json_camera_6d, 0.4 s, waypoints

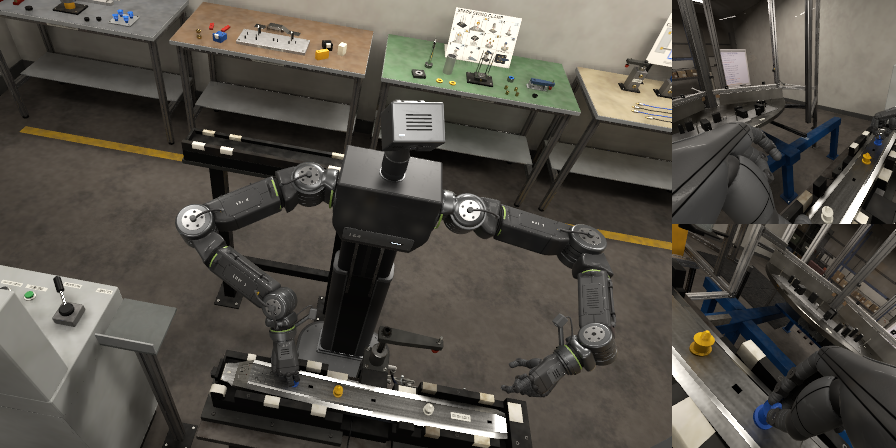R -106 382 1152, 2 73 69, 13 68 -72, 2, tips 13 31 104, 20 45 105, 6 45 105, -9 35 49, -18 34 45. L 385 342 1034, -69 29 67, 52 -45 73, 41, tips 13 -3 98, 13 -76 99, 5 -37 62, -8 -33 55, -18 -33 50. Base. Camera 1287, 11 -67 -73
{"right": {"position": [-0.106, 0.382, 1.152], "rotation": [0.992, -0.103, 0.076, 0.126, 0.679, -0.724], "gripper": 0.002, "thumb": [0.013, 0.031, 0.104], "index": [0.020, 0.045, 0.105], "middle": [0.006, 0.045, 0.105], "ring": [-0.009, 0.035, 0.049], "little": [-0.018, 0.034, 0.045]}, "left": {"position": [0.385, 0.342, 1.034], "rotation": [-0.511, -0.845, -0.158, 0.519, -0.450, 0.727], "gripper": 0.041, "thumb": [0.013, -0.003, 0.098], "index": [0.013, -0.076, 0.099], "middle": [0.005, -0.037, 0.062], "ring": [-0.008, -0.033, 0.055], "little": [-0.018, -0.033, 0.050]}, "base": [0.000, 0.000, 0.000]}

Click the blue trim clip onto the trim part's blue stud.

{"right": {"position": [-0.106, 0.382, 1.152], "rotation": [0.992, -0.103, 0.075, 0.125, 0.681, -0.722], "gripper": 0.000, "thumb": [0.013, 0.039, 0.102], "index": [0.020, 0.041, 0.104], "middle": [0.005, 0.042, 0.104], "ring": [-0.009, 0.036, 0.048], "little": [-0.017, 0.035, 0.044]}, "left": {"position": [0.386, 0.343, 1.034], "rotation": [-0.511, -0.845, -0.158, 0.519, -0.450, 0.727], "gripper": 0.040, "thumb": [0.012, -0.003, 0.098], "index": [0.013, -0.076, 0.099], "middle": [0.005, -0.037, 0.063], "ring": [-0.008, -0.034, 0.055], "little": [-0.017, -0.033, 0.050]}, "base": [0.000, 0.000, 0.000]}
